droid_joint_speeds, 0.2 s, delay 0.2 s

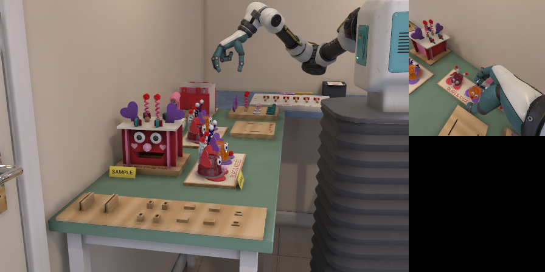R joints 21 63 132 66 -87 44, 438 -309 253, -1 23 -97, 100 1 -1, 58, tips 15 10 124, 24 83 125, 6 84 125, -10 40 66, -21 39 59. Torso joints 360. Base. Camera 485 1257 434, 2 -96 -27, -100 -3 0

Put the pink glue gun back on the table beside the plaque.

done
